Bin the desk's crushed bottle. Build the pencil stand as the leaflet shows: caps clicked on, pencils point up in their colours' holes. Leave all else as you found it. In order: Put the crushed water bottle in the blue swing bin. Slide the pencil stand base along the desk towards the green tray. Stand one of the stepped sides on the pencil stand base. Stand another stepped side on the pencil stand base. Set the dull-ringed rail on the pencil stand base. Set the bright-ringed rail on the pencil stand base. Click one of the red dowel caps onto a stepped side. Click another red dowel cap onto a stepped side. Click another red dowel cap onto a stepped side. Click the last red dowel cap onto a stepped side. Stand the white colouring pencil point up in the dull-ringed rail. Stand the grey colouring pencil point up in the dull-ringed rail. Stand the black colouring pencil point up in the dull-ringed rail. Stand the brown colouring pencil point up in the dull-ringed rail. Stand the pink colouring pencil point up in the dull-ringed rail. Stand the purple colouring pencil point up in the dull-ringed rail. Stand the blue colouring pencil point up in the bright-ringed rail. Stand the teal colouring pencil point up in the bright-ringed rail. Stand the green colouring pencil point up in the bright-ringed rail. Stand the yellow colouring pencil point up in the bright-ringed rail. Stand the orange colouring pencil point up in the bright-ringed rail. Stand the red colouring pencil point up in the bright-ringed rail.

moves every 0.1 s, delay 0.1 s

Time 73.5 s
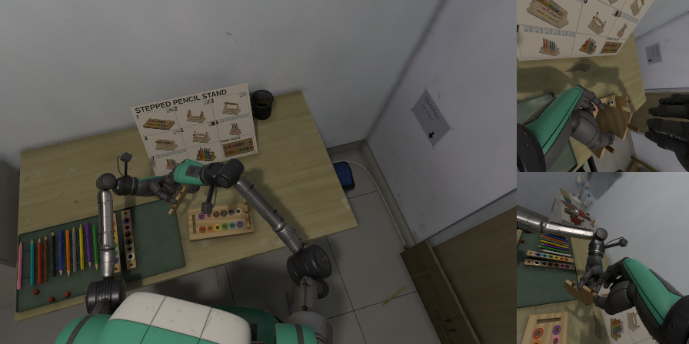C565 R446735347473596505409472530022t515529625i521565626m504566625r487566622l472568609e538731289 L439754350588517455476434429034t513488624i516424625m506455562r490457556l478458550e397751271

R491531502e505503498
R491531502
R492529502
R494521501
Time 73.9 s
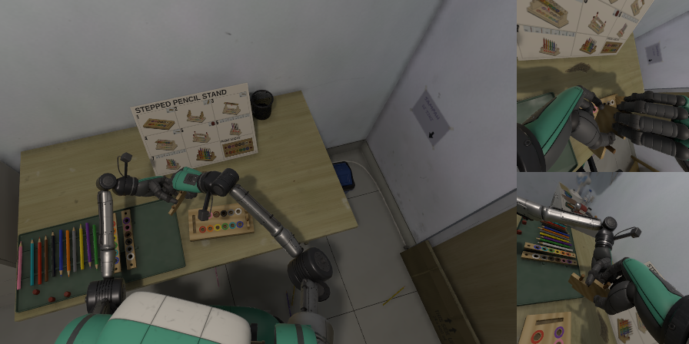C565 R443748348473596506409472531022t515529625i521565626m504566625r487566622l472568609e538734287 L439754350588517455476434429034t514488624i516425625m506455562r490457556l478458550e397751271

R496513500
R498506500
hold
hold
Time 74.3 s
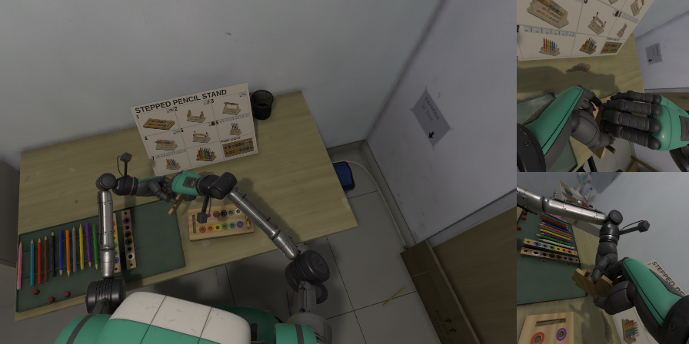C565 R442752348473596506409472531022t515529625i521565626m504566625r487566622l472568609e537735286 L439754350588517455476434429034t514488624i516425625m506455562r490457556l478458550e397751271

Rt500504500i500496500m500497500r500497500l500497500
Rt500506500i500494500m500495500r500494500l500495500
Rt500506500i500494500m500495500l500495500
Rt500505500i500493500m500495500r500494500l500494500
Rt500505500i500494500m500495500r500494500l500495500
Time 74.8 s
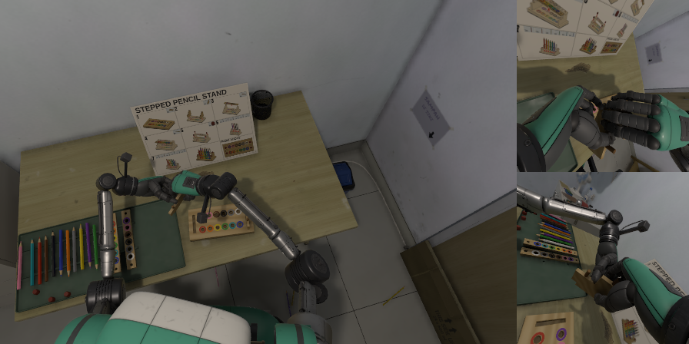C565 R442752348473596506409472531011t515534625i521559626m504561625r487561622l472563609e537735286 L439754350588517455476434429034t514488624i516425625m506455562r490457556l478458550e397751271

Rt500505500i500493500m500495500r500494500l500494500
Rt500500499i500498499m500495500r500494500l500494500
Rm500495500r500495500l501494500
Rt500502499i500497499m500497500r500496500
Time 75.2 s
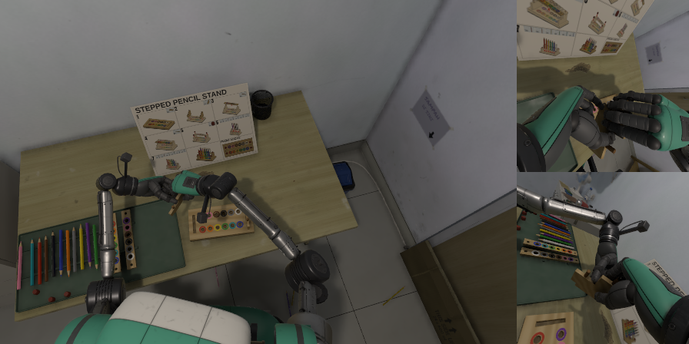C565 R442752348473596506409472531006t515535625i521557627m504555626r487554622l472556609e537735286 L439754350588517455476434429034t514488624i516424625m506455562r490457556l478458550e397751271

Rt501515496i499489497m500499498r501495499l500495500
Rt502525492i499484495m500497497
Rt503532487i498480492m500494496r501495498
Rt503530487
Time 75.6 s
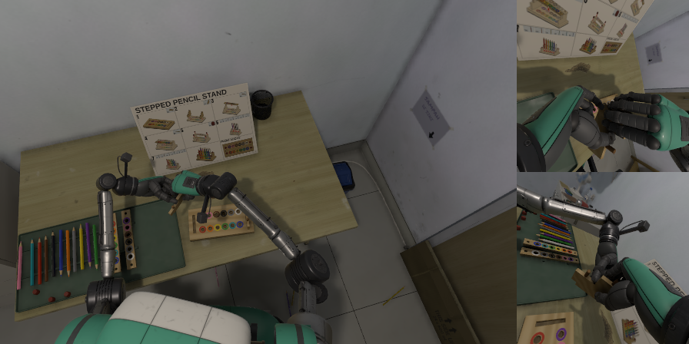C565 R442752348473596506409472531003t516537625i522556627m504554625r487551622l472550610e537735286 L439754350588517455476434429034t515488624i516425625m506455562r490457556l478458550e397751271

Rr501494497
Lt503480498i501516497
Rt500531486m501496498
hold
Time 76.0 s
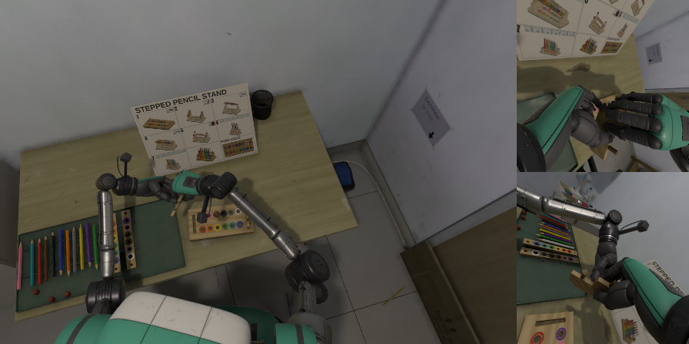C565 R442752349473596506409472531003t518535625i527553626m504553624r487551622l472550609e537735286 L439754350588517455477434429029t514485624i515428625m506455562r490457556l478458550e397751271

Rt500537482i492480491m501495498r501494497 Lt502488498i501511498
Rt503546472i491474486m500491496r502492496 L500499500t501496500i501504500
Rt503548470i493472485 Lt500501500i500499500
Ri496471485m500490495l501499500 Lt500502500
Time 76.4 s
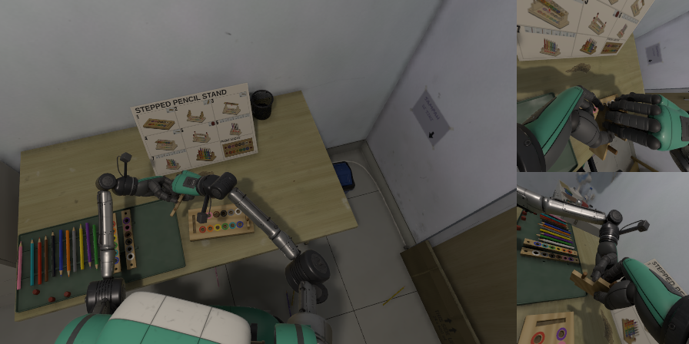C565 R442752348473596506409472530002t517536625i522554626m504553624r487551622l472550609e537735286 L439754350588517455477434428029t514484624i515426625m506455562r490457556l478458550e397751271

Lt500503500i500499500
Lt500504500i500499500
Lt501508500i501493500m500501502r500501501l500501501
Lt501511500i500489500m500501505r500501502l501503503
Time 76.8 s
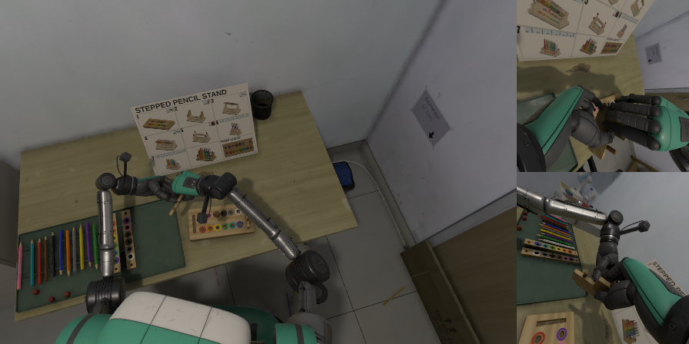C565 R442752348473596506409472530002t516537625i521554627m503552624r488550622l473549609e537735286 L439754350588517455476434429033t514487624i515424625m506455562r490457556l478458550e397751271

Lt502510500i500489500m500501506r500502506l500501504
Rt504546471i498468483m502490495r501494497 Li500495500m500500506r500501504l500501503
Lt501500500m500500506r500502506l500500506
L499500500t500496500i500501500m500501505r500501505
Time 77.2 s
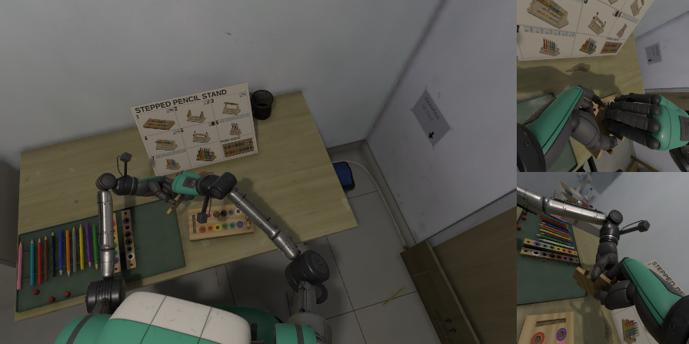C565 R442752348473596506409472530001t517538624i521556627m503552624r488549621l473549609e537735286 L439754350588517455476434429048t515497624i515413625m506456569r490459561l478460554e397751271

L497499501t500495500i500501500m500501504
L489497505r500500502
R500501499500499500500 L479496510r500500501l501500501
R501508498498494497500 L468495515t500499500
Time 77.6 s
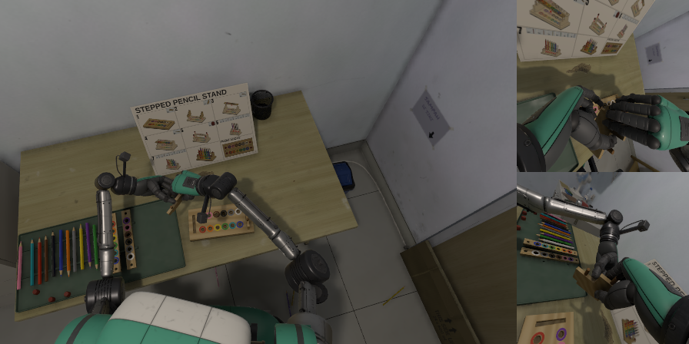C565 R442752348473596506409472530001t517538624i521556627m503552624r488549621l473549609e537735286 L436753351588517455476434429043t515493624i515414625m506457574r490460565l478461559e395749273

R502518497496487493500t502545472 L464495516502499501500
R503527495494481490500 L471503507512495504500
R503533493493476489500 L484513494521491508500
R504535492493474488500 L493519485525488510500
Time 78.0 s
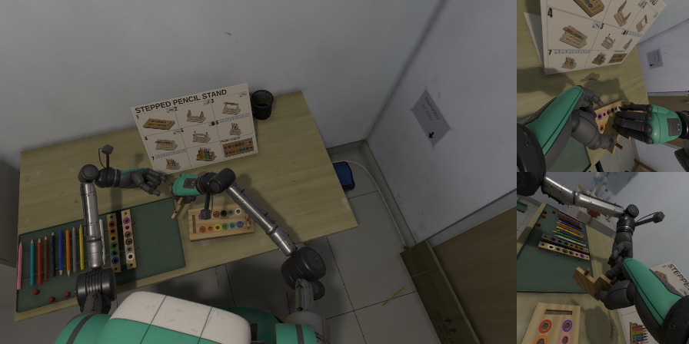C565 R443761346483598495402483512001t517538624i521556627m503552624r488549621l473549609e530731290 L424754356589525462482442421042t515493624i515414625m506457574r490460566l479461560e391749271

R503534492493475488500 L496518482527488510500
R502531494495481490500e468482508 L497520482527489510500
R502527496497489494500e478486505 L498520483526489510500
R502519499499495497500e489492502 L498521483526488510500e517515441
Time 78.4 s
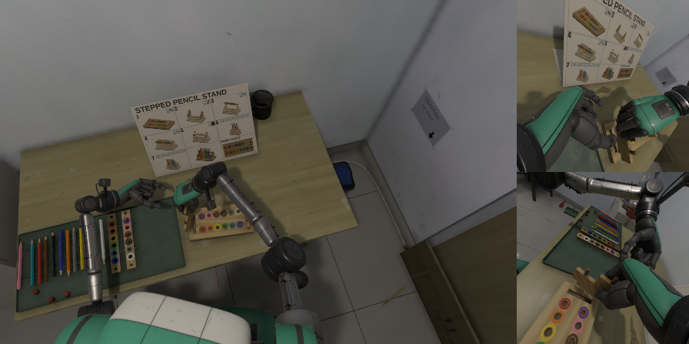C565 R444775343500599483402497481001t517538624i521556627m503552624r488549621l473549609e518724294 L421763350588547492504475403042t515493624i515414625m506457574r490460566l479461560e394760247

R502511500e496496501 L498521482526488510500e513509439
R501506500e500499501 L499522482526489509500e505502440
Re502498501 L499521483526490509500e499495445
R499501500 L499518486521491507500e501494458
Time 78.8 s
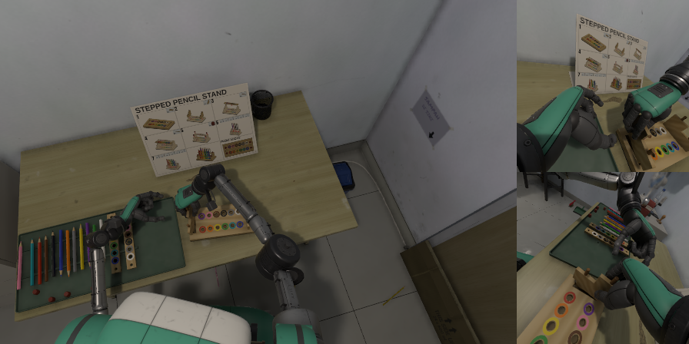C565 R445780343502598483402499478001t517538624i521556627m503552624r488549621l473549609e516723294 L420771345580556522520510403042t515493624i515414625m506457574r490460566l479461560e397762228

Rt501545472r500495497 L499513491515493505500e501495473
R500500500 L500508495509495503500e498496485
L499505497505497501500e495497491
L500502498503499500500e497498496
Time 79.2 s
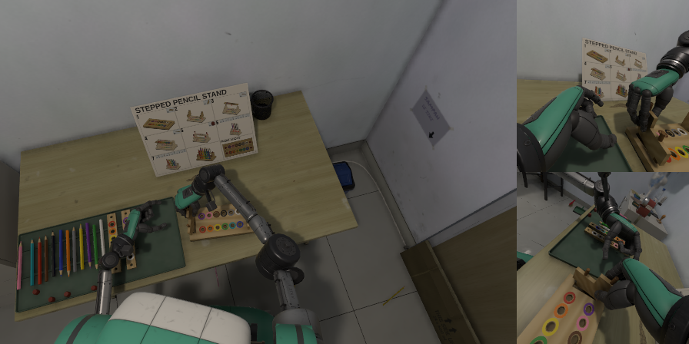C565 R445780343502599483402499479001t517538624i521556627m503552624r487549621l473549609e516723294 L419777342571555544529534410042t515493624i515414625m506457574r490460566l479461560e396760215

hold
hold
hold
L500500500
Rt500545472i497467482r501495498
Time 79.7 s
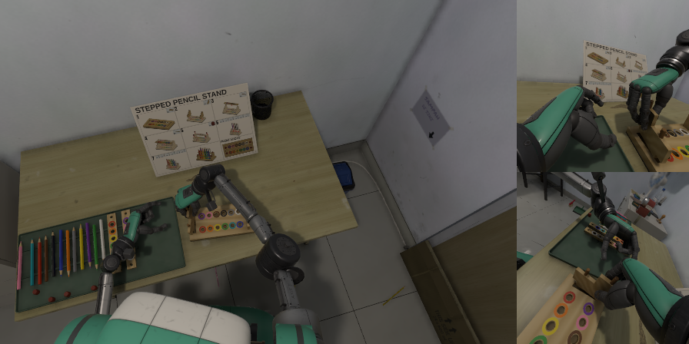C565 R445780343502599483402499479001t517538624i521556627m503552624r487549621l473549609e517723294 L419778341571554546530536412042t515493624i515414625m506457574r490460566l479461560e396759214

hold
R501500499498497502500
R501500499496493504500e489489502
R501500500496491505500
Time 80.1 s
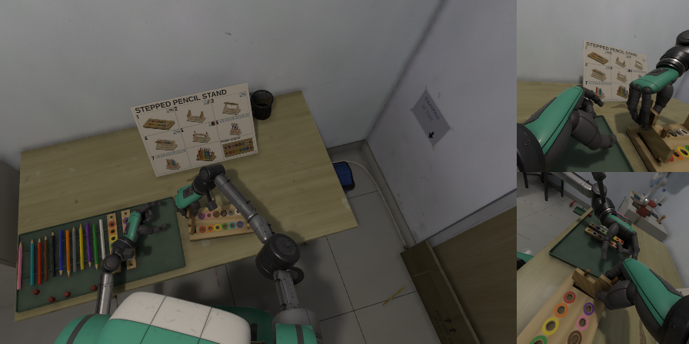C565 R445780342501598481403496476001t516538624i522555627m503553625r487550622l473549609e514721295 L419778341571554546530536412042t515493624i515414625m506457574r490460566l479461560e396759214

R502500501497492505500
R501500499497494504500
R501499499498496502500
R501499500499497501500
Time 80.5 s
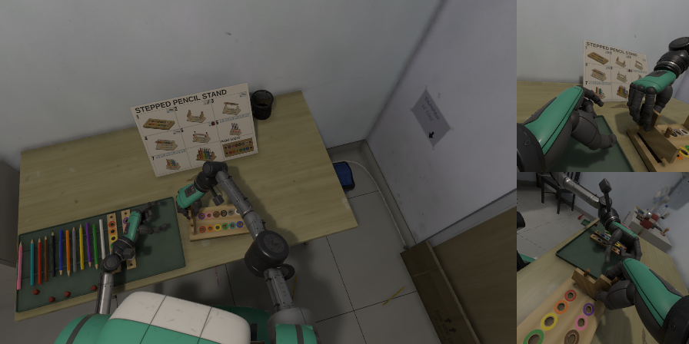C565 R445780342497597477407489466001t516537624i522555627m503553625r487550622l473549609e506717295 L419778341571554546530536412042t515493624i515414625m506457574r490460566l479461560e396759214

Rt500545472r502493497
hold
hold
R500500501502502500500
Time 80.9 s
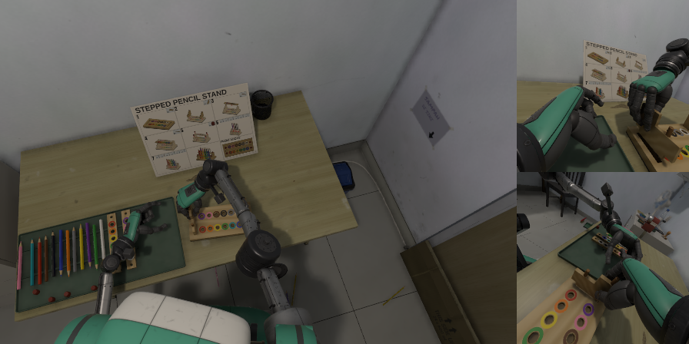C565 R445780342496597476407488464001t516537624i522555627m503553625r487550622l473549609e504715294 L419778341571554546530536412042t515493624i515414625m506457574r490460566l479461560e396759214

R500500498505503501500
R501501496506503501500e540517502
R501501496505503501500e530510501
R500500497503503501500e519505500
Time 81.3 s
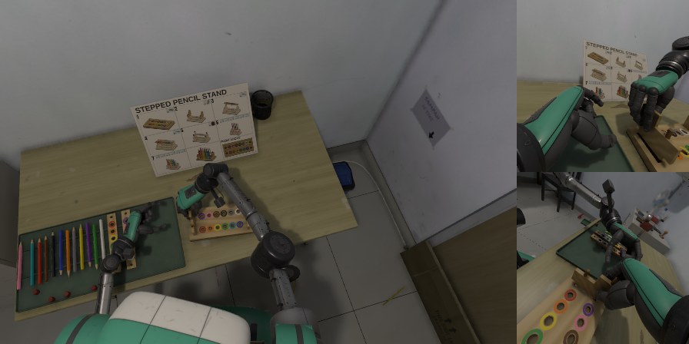C565 R445780342495598483406490467001t516537624i522555627m503553625r487550622l473549609e517721295 L419778341571554546530536412042t515493624i515414625m506457574r490460566l479461560e396759214

R499501498502502501500
R499500499
R500502499
R501503500500499500500
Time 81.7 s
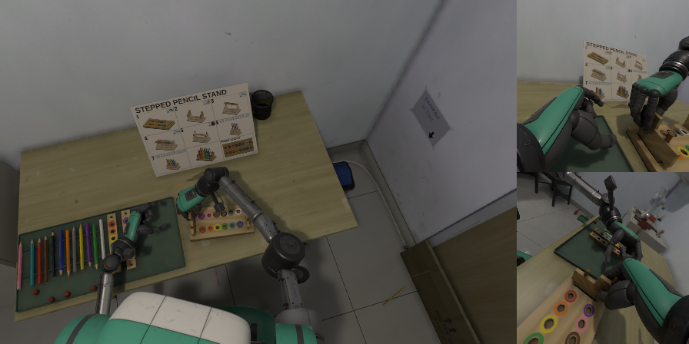C565 R445781341494599486405490469001t516537624i522555627m503553625r487550622l473549609e520722295 L419778341571554546530536412042t515493624i515414625m506457574r490460566l479461560e396759214

R500503500t499545473r502492496
R500503499499500500500
R501504500498501500500
R501506500497501499500e494497501
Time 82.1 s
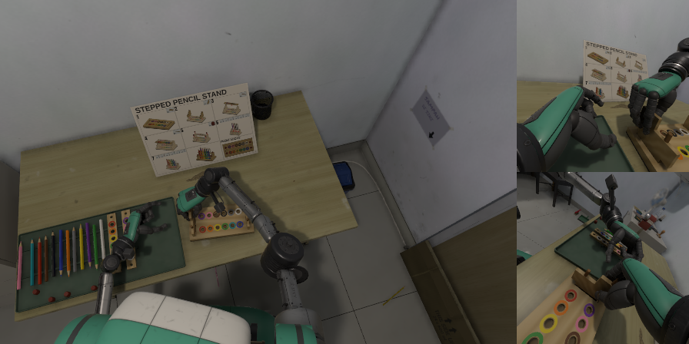C565 R445781342494599485406489469002t516537624i522555627m503553625r488550622l473549609e519722295 L419778341571554546530536412042t515493624i515414625m506457574r490460566l479461560e396759214

R500508500498500499500e491495502
R500510498500499500500e496498500
R501511496502499500500e504502500
R501512495502499500500e507504499
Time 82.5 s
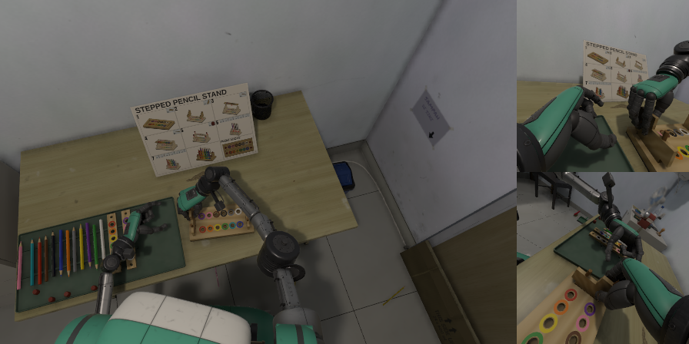C565 R445783342494598483405489470002t515537624i522555627m503553625r488550622l473549609e517720295 L419778341571554546530536412042t515493624i515414625m506457574r490460566l479461560e396759214

R501513495502499500500e507505499
R501513494502499500500t508547471i497470484m502489494r500493497
R501514494
R501514494501499499500
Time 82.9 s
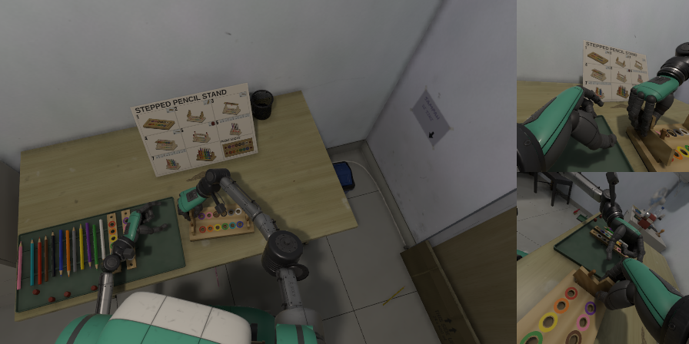C565 R445784342493599487405489469002t514537624i521555627m505553625r487550622l473549609e520721296 L419778341571554546530536412042t515493624i515414625m506457574r490460566l479461560e396759214

hold
hold
R501506497499500500500r502493497
R501500499500500500500
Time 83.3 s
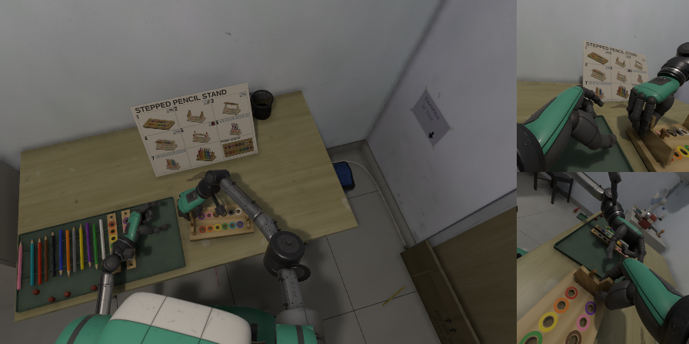C565 R445784342493599488406490469002t515537624i521555627m507553625r486550622l473549609e520721296 L419778341571554546530536412042t515493624i515414625m506457574r490460566l479461560e396759214

R501496499504500501500
R501492497508500501500
R501490496509500502500
R501491496508500502500
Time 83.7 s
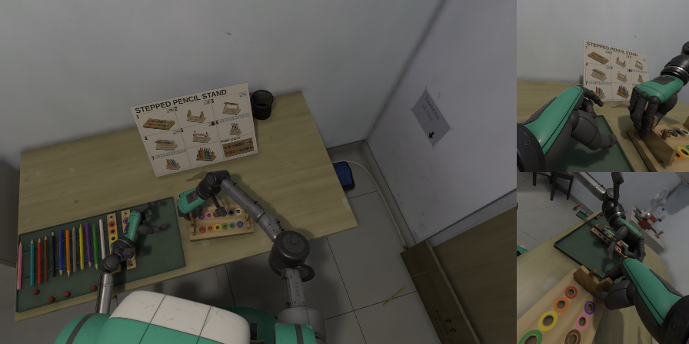C565 R445783342492600495406491468002t516537625i521555627m507553625r487550622l473549609e528722295 L419778341571554546530536412042t515493624i515414625m506457574r490460566l479461560e396759214

R501493497505501501500
R501496498503500500500
R500497500502500501500
R500499500
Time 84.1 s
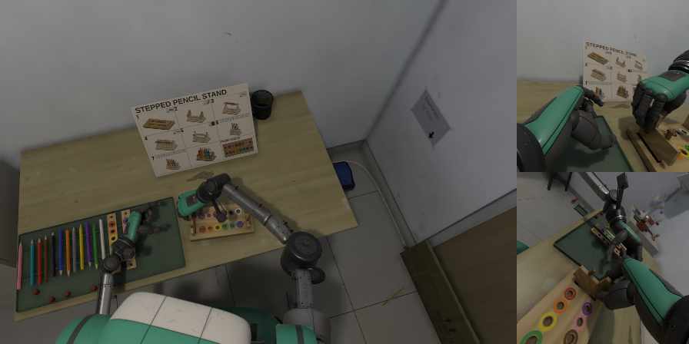C565 R446780341491600502406492468002t516537625i521555627m507553625r487549622l473549609e532721295 L419778341571554546530536412042t515493624i515414625m506457574r490460566l479461560e396759214

R500500500500500500500
hold
hold
hold
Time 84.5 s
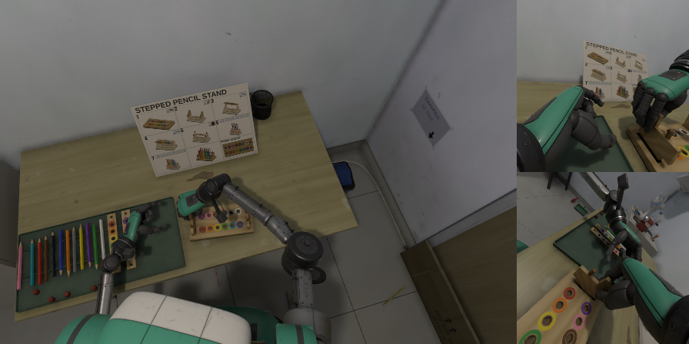C565 R446780341491600503406492468002t516537625i521555627m507553625r487549622l473549609e532721295 L419778341571554546530536412042t515493624i515414625m506457574r490460566l479461560e396759214

R500501499501499500500
R500502499503498500500
R500502499503498500500
R500501499
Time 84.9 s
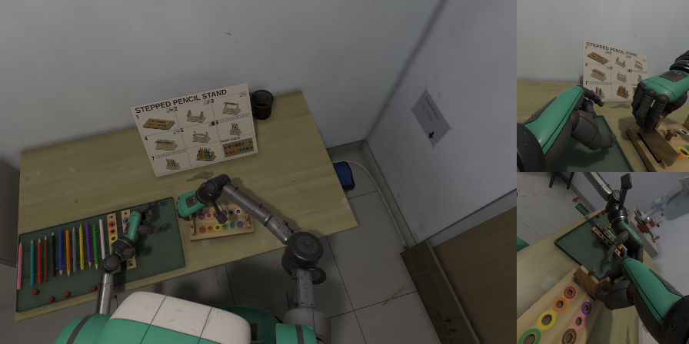C565 R445781341491599506406493466002t516537625i521555627m507553625r487549622l473549609e532722295 L419778341571554546530536412042t515493624i515414625m506457574r490460566l479461560e396759214

R500502499
R500503499
R500503500500499500500
R500503500
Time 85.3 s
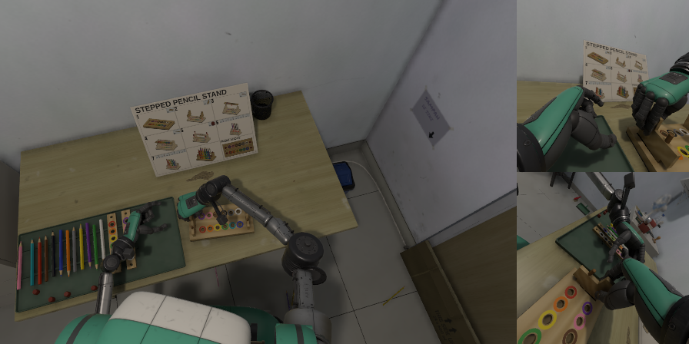C565 R446782341491599506407493465002t516537625i521555627m507553625r487549622l473549609e532722295 L419778341571554546530536412042t515493624i515414625m506457574r490460566l479461560e396759214

R500503500499500499500
R500504500498502499500
R500505500497501499500
R500507500497499500500
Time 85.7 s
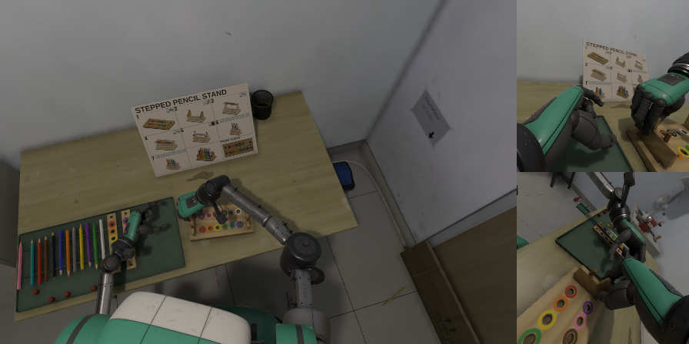C565 R445782341491600504406493466002t516537625i521555627m507553625r487550622l473549609e531722295 L419778341571554546530536412042t515493624i515414625m506457574r490460566l479461560e396759214

R500509498499499500500
R500511497501500500500
R501512496502500500500
R501514495502499500500
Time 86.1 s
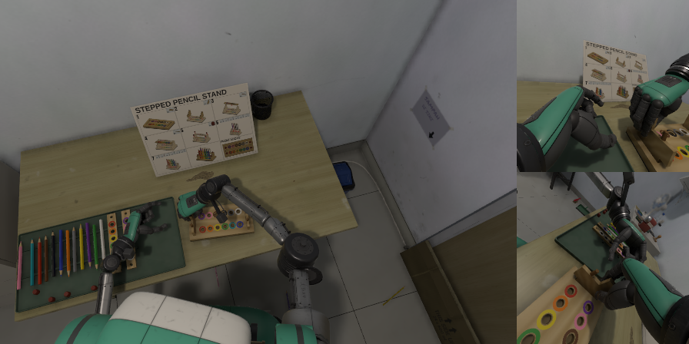C565 R445784342490599504406492466002t515537625i521555627m507553625r487550623l473549609e530723295 L419778341571554546530536412042t515493624i515414625m506457574r490460566l479461560e396759214

R501514495502499499500
R501514494
R501513494501500499500
hold
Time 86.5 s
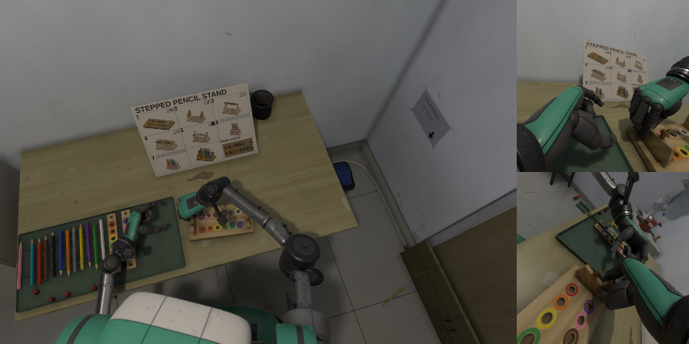C565 R445785342490599507406493466002t515537625i521554627m507553625r487550622l473549609e531724294 L419778341571554546530536412042t515493624i515414625m506457574r490460566l479461560e396759214

hold
R501506497e501499500
R501501499500500500500t505538480i498477489m498491495r502494497e502497501
R501500500t501514495i499492497m499497498r501498499
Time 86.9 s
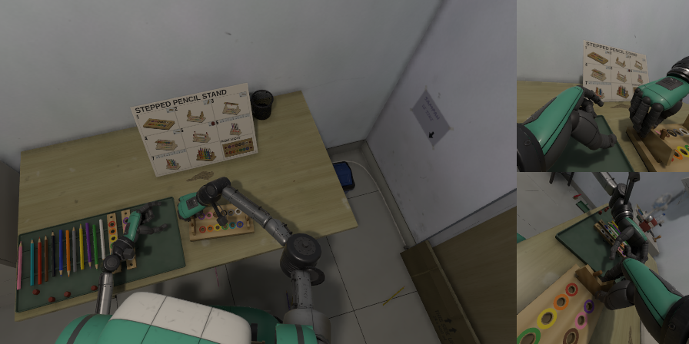C565 R445784342491599507406494466002t516537625i521555627m506553625r487550622l473549609e531723295 L419778341571554546530536412042t515493624i515414625m506457574r490460566l479461560e396759214

Rt499499500i499500500m501500500r500501500
Rt499499500i499501500m501501500l500502500
Rt500498500i500501500m501502500r500502500l500503500
Rt500499500i500502500m501502500r500503500l500504500
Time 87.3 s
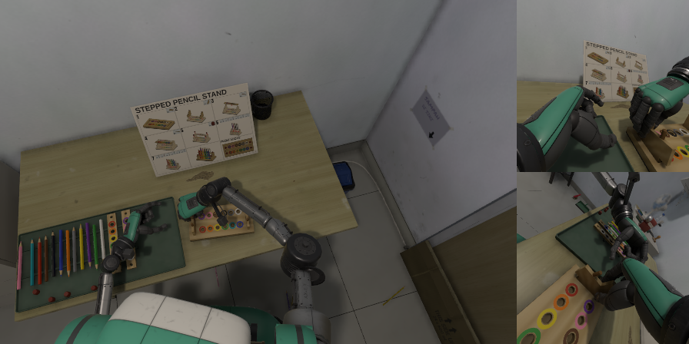C565 R445784342490599507406493466006t515534625i520557627m507555625r487551623l473550609e532723295 L419778341571554546530536412042t515493624i515414625m506457574r490460566l479461560e396759214

Rt500496499i500507499m501506499r500507499l500506500
Rt500492499i500515499m499511500r500511499l499514500
Rt500494500i500509499m499508501r501509499l500511500
Rt500497500i500504499m497504500r500509500
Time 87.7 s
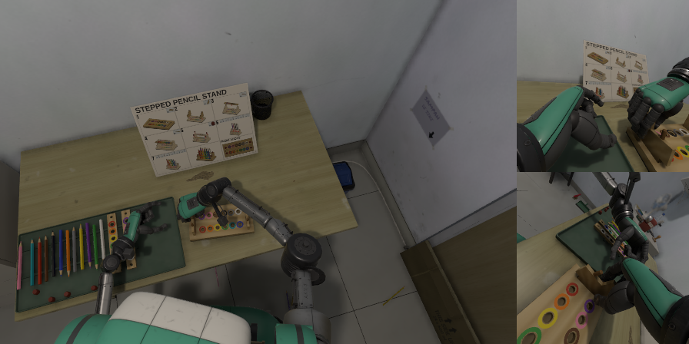C565 R445785342490599508406493466021t515529624i520566626m507563625r487560622l472560609e532723294 L419778341571554546530536412042t515493624i515414625m506457574r490460566l479461560e396759214

Ri500498499m498500500r500505500l500506500
Rt500501500m498500500
R500499499499500500500
R501498497495500499500
